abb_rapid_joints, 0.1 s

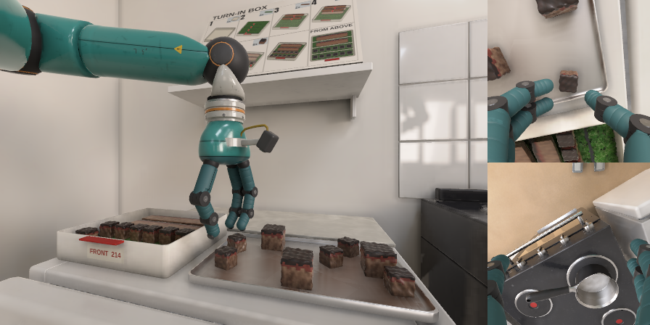R joints 133 76 -61 106 125 -115 -19, 389 -204 1169, 0 0 -100, 0 100 0, 126, tips 0 -75 146, 12 74 147, -12 74 147. L joints 90 103 -63 127 -78 83 -123, 390 339 919, 0 -1 -100, -98 -17 0, 33, tips 0 26 146, 12 -24 146, -12 -24 147. Torso joints 406. Base. Head 46 0. Camera 161 65 1007, 70 72 0, 72 -70 0
T_ROB_R: MoveAbsJ [133.1,76.4,-60.8,105.7,125.3,-115.1,-19.3], vmax, fine, tool0;
T_ROB_R: g_MoveTo 126.1;
T_ROB_R: Set_thumb [0.0,-74.9,145.6];
T_ROB_R: Set_index [11.5,73.6,146.7];
T_ROB_R: Set_middle [-11.5,73.6,146.7];
T_ROB_L: MoveAbsJ [90.0,103.0,-62.7,126.8,-77.7,82.7,-122.8], vmax, fine, tool0;
T_ROB_L: g_MoveTo 33.5;
T_ROB_L: Set_thumb [0.0,26.1,145.9];
T_ROB_L: Set_index [11.5,-24.4,146.4];
T_ROB_L: Set_middle [-11.5,-24.5,146.8];
Set_torso [406.3];
Set_base [0.0,0.0,0.0];
Set_head [45.9,0.0];

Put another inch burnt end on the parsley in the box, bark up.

T_ROB_L: MoveAbsJ [89.7,103.1,-62.8,126.8,-77.9,82.3,-122.9], vmax, fine, tool0;
T_ROB_L: g_MoveTo 33.9;
T_ROB_L: Set_thumb [0.0,26.9,145.9];
T_ROB_L: Set_index [11.5,-24.5,146.4];
T_ROB_L: Set_middle [-11.5,-24.6,146.7];
Set_head [45.9,0.1];
